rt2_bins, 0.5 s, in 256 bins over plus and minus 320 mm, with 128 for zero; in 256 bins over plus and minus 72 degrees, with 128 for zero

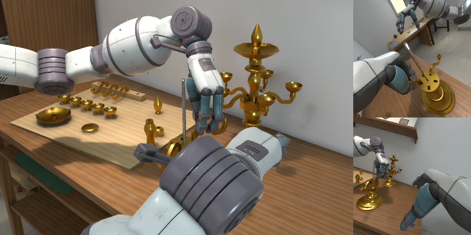R 603 -498 277, 29 43 -86, 88 23 41, 119, tips 21 -14 152, 30 130 154, 6 130 155. L 739 -175 215, -9 -6 -99, 7 100 -7, 3, tips 22 -46 153, 33 -69 155, 9 -70 154. Base. Camera 236 -939 664, 44 79 -42, 86 -50 -3

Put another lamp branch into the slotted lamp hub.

0 128 128 128 128 128 128 0 128 128 128 128 128 128 128 128 128 128 128 123 128 127 128 255 128 128 128 128 128 128 128 128 128 128 128 128
